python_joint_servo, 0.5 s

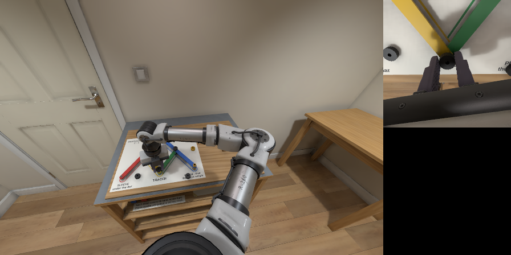R joints 50 95 -89 124 -85 88 61, 629 82 857, 0 0 -100, 22 -98 0, 25. Torso joints 576. Base. Camera 255 -14 1380, 78 -13 -62, -16 -99 0
arm.servo_j([0.878, 1.662, -1.553, 2.172, -1.490, 1.535, 1.073])
arm.gripper.move(0.025)
torso.move(0.576)
base.move(0.000, 0.000, 0.000)

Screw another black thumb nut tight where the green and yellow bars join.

arm.servo_j([0.881, 1.697, -1.575, 2.171, -1.470, 1.499, 2.228])
arm.gripper.move(0.020)
